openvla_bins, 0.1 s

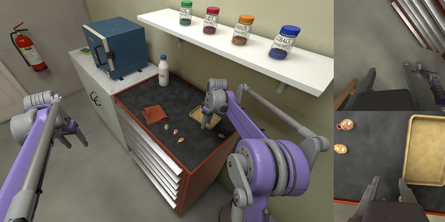R 202 68 826, -1 70 71, 72 -49 49, 38. L -364 137 647, -1 66 75, 99 -9 9, 55. Camera 1603, 0 -69 -72

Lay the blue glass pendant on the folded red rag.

145 132 126 128 121 121 121 128 128 128 128 128 128 175
